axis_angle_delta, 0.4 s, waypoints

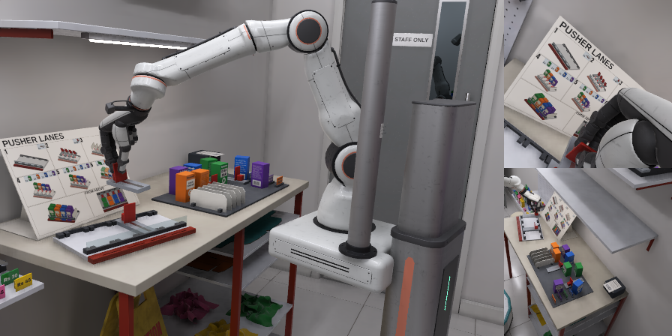R 609 345 201, 6 -12 -99, 100 -2 6, 0, tips 21 56 176, 34 76 178, 9 77 178, -15 61 79, -31 60 72. Base. Camera -509 1142 513, 61 -76 -22, -78 -63 5

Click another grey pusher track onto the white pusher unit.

position: -0.3 4.9 -8.2; rotation: -0.34 0.40 -0.85 0.7; thumb: 0.2 2.3 -0.9; index: -0.3 -1.1 -0.4; middle: -0.1 -1.1 -0.5; ring: 0.0 0.1 0.0; little: 0.1 0.0 0.0
base: 0.0 0.0 0.0
